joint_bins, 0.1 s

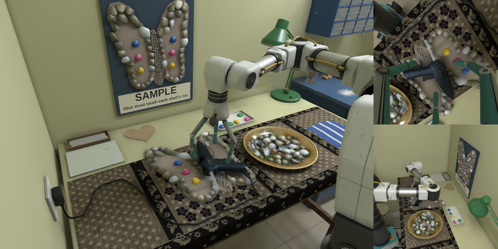R joints 92 30 -89 127 85 -91 93, 460 1 101, 2 1 -100, 100 8 2, 115, tips 0 -64 200, 55 32 200, -55 32 200. Torso joints 274. Base. Camera 0 552 645, 62 -58 -52, -68 -73 0

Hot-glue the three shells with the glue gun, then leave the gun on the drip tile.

128 129 128 129 128 128 128 168 128 128 128 128 128 128 128 128 128 128 128 128 128
